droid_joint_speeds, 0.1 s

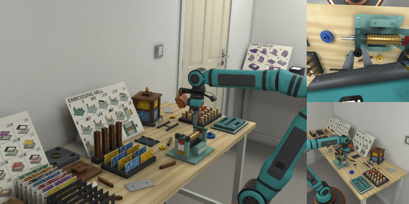R joints 8 -26 122 0 84 -11, 392 -46 138, 0 0 -100, -5 100 0, 24. Base. Camera -57 1508 756, 38 -87 -31, -91 -41 2

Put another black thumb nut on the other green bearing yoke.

[0.00, 0.00, 0.05, 0.00, -0.05, 0.00, 1.00, 0.000, 0.000, 0.00]
